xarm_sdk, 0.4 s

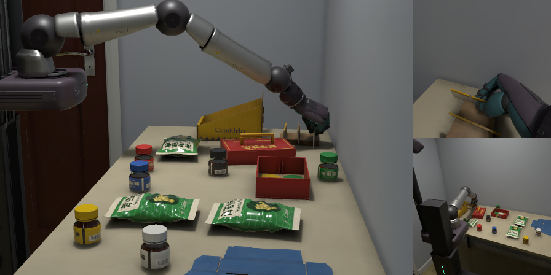R 841 168 41, 10 49 -86, 98 -20 0, 0, tips 15 38 124, 25 52 126, 7 52 125, -10 40 59, -21 40 53. Base. Camera 472 -1602 458, 2 97 -24, 100 -2 0
arm.set_servo_cartesian([841.1, 168.0, 40.6, 179.7, -30.2, 78.6])
arm.set_gripper_position(0)
arm.move_thumb(15.4, 38.1, 124.2)
arm.move_index(24.6, 51.6, 125.9)
arm.move_middle(6.6, 52.2, 124.8)
arm.move_ring(-9.8, 40.3, 58.9)
arm.move_little(-21.4, 40.1, 53.3)
base.move(0.0, 0.0, 0.0)

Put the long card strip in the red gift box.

arm.set_servo_cartesian([841.3, 167.9, 46.0, 179.8, -30.1, 78.6])
arm.move_thumb(16.2, 46.9, 121.4)
arm.move_index(22.9, 46.5, 124.0)
arm.move_middle(6.2, 48.6, 123.1)
arm.move_ring(-9.8, 41.3, 57.1)
arm.move_little(-21.3, 41.2, 51.5)
base.move(0.0, -0.2, 0.0)
